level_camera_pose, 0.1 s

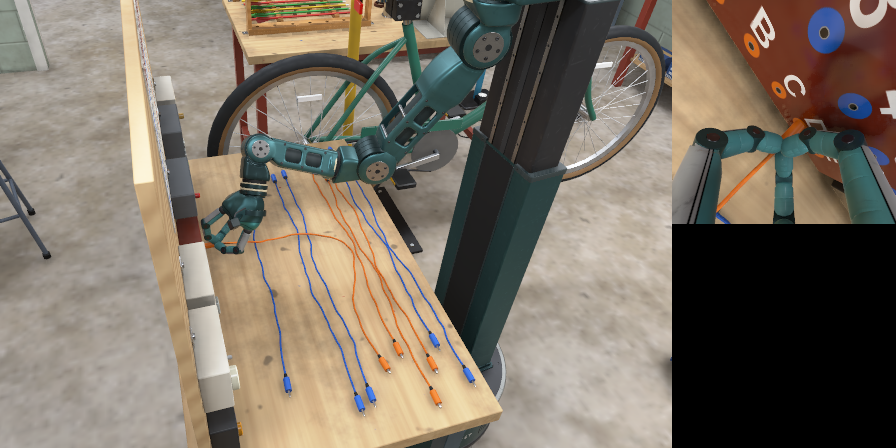R -236 879 913, -61 77 -18, -62 -32 72, 1, tips 0 -10 137, 5 3 134, -9 5 138. Base. Camera 938, 3 66 75, 100 -5 0
R441720478439577482438468572001t500500500i500500500m500500500 B500500500

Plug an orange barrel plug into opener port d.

R442720479439577482438468572000t500510492i491495493m514492488
